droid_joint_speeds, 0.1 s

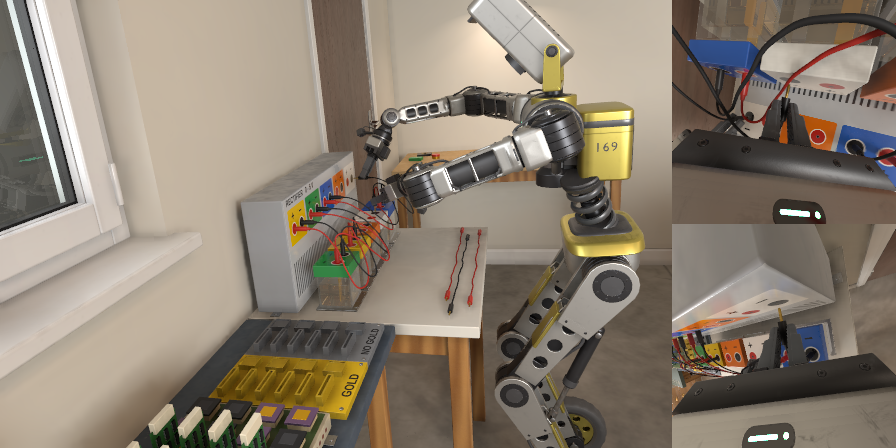R joints 98 52 -103 75 111 -53 -158, 607 -276 214, 42 39 -82, 0 -91 -42, 11. L joints 71 3 -94 87 6 -62 83, 540 -147 160, 82 -38 -42, 42 91 0, 11. Torso joints 371. Base. Camera 144 1418 579, 31 -91 -29, -95 -29 -11

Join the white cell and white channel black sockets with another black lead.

[-0.04, -0.10, 0.04, -0.17, 0.04, -0.02, -0.08, 1.00, -0.05, 0.01, -0.02, -0.03, -0.06, 0.03, 0.02, 1.00, 0.000, 0.000, 0.000, 0.00]
